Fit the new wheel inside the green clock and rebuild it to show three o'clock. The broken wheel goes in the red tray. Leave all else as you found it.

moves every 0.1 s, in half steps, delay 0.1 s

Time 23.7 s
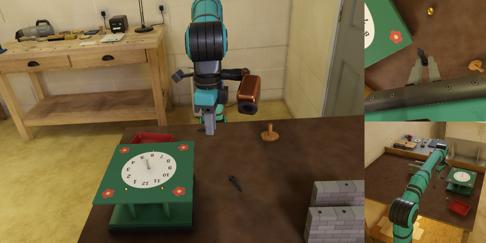C530 R513609412499600500534500594014

R508632509
R501626504
R499614504500502500500
R499588502
R499560502
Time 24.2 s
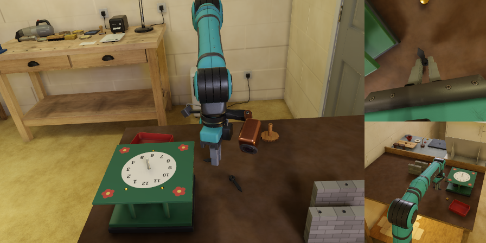C530 R513632413500600501536500593014

R499532502
R499512504498500499514
R499502502
hold
hold
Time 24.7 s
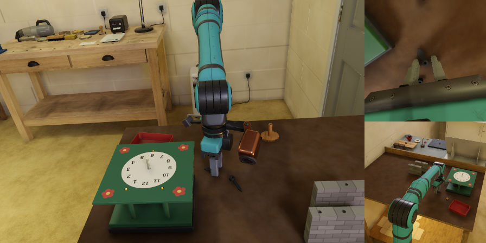C530 R513636413500600500536500593028

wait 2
R497468501496486513495
R492436499489472528500
R486406497483452551500
R480394497481436570500
R474394496487428584500
R470396496492426592500
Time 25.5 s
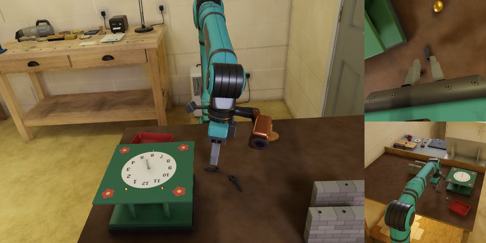C530 R511622412473595487507515599023

R465400499500432595500
R460402501504438594500
R442404510511446599500
R427408518517450601500
R423430521526442593500
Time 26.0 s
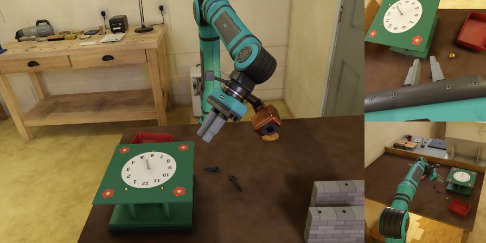C530 R502602413429561466455498589023

R433456518535432584500
R442480514542424575500
R452494511547422575500
R461502508547424579500
R470506507544428582500
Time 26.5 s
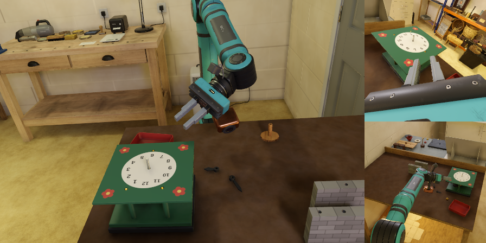C530 R489595415427529439435445552023

R477512505538434587500
R484518505534440587500
R491524503526448585500
R497524503519456580500
R502528501516462573500
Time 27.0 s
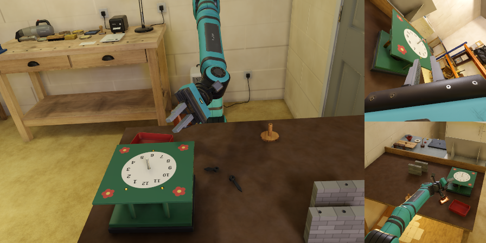C530 R485598416448509415469405509023

R504540501511474554500
R504552501506484534500
R504544501501492515500
hold
hold
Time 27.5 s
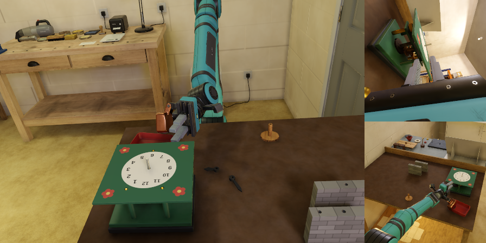C530 R485607415461500408499400500023

hold
hold
R492498485
R485498470
R479498455
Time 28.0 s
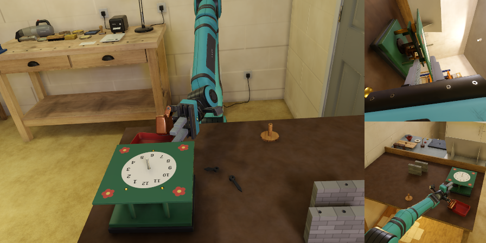C530 R484607412461500408499400500023

R478498453500502500500
R482496460
R487498470
R493498483
hold
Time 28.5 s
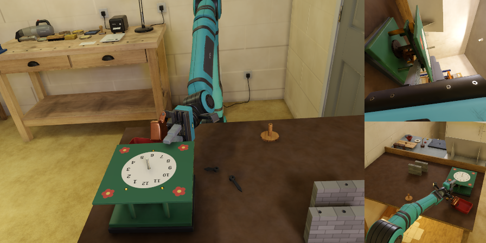C530 R481607405460501408500400499023

hold
R500498500498498499476
hold
hold
hold
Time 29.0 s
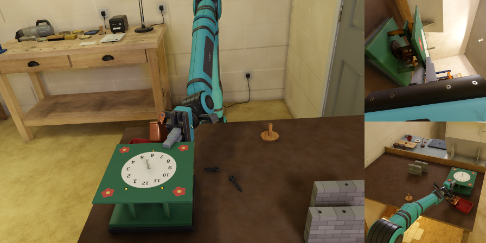C530 R481607405460500408500400500004

hold
R501498503500500500500
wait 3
R499472502
R501442503
R501410503
R506398506
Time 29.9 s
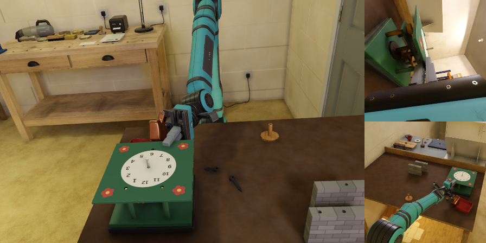C530 R481602405460501408499400499004

R524410516497498501500
R547432529496496501500
R577456547496494501500
R600476561497494501500
R616490570
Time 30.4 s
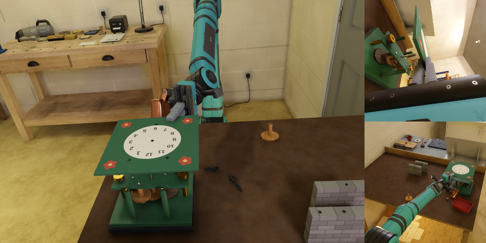C530 R489588410462500407499400500004

R621496574500494500500
R623498575500494500500
R623498575500492500500
R623498575
R623498575497492501500
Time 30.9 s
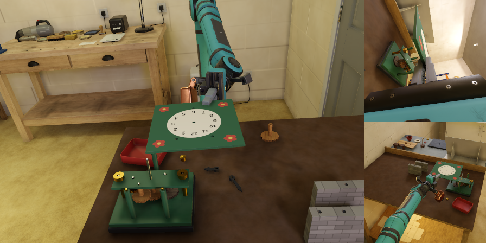C530 R514587425465500406499400500004

R623496575497492501500
R623496573
R623496573500492500500
R623498573
R623498575498492499500
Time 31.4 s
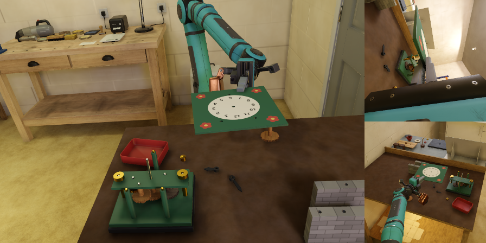C530 R539587440469500405500400500004

R623496575497492501500
R623498573497492501500
R625500574
R625506574498492499500
R623514573498492499500
